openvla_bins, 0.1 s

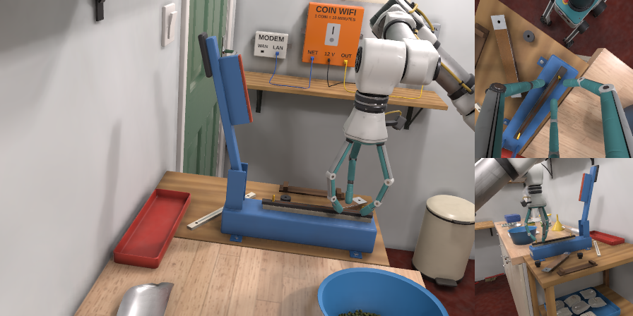R 227 95 1004, -8 92 38, -7 38 -92, 41, tips 0 -27 199, 23 14 199, -23 13 199. Camera 545, 8 -92 -39

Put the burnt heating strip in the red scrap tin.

120 126 129 131 98 115 60 128 128 128 128 128 128 128 128 128
